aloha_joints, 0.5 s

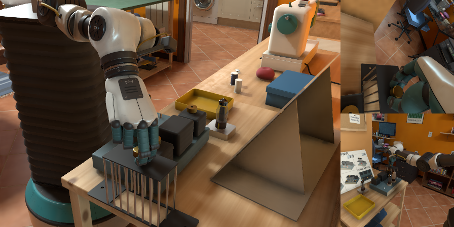R joints 53 38 37 6 -61 25, 544 -678 910, -2 -2 -100, 62 -79 0, 16, tips 15 29 124, 24 59 125, 6 61 125, -10 43 56, -22 42 51. Torso joints 344. Base. Camera 703 -1124 1239, -21 86 -47, 97 24 2
[0.932, 0.667, 0.649, 0.109, -1.062, 0.444, 0.16, 0.015, 0.029, 0.124, 0.024, 0.059, 0.125, 0.006, 0.061, 0.125, -0.010, 0.043, 0.056, -0.022, 0.042, 0.051, 0.344, 0.000, 0.000, 0.000]

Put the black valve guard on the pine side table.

[0.937, 0.666, 0.640, 0.107, -1.058, 0.442, 0.46, 0.015, 0.015, 0.124, 0.024, 0.076, 0.125, 0.006, 0.078, 0.125, -0.010, 0.040, 0.059, -0.022, 0.040, 0.055, 0.344, 0.000, 0.000, 0.000]
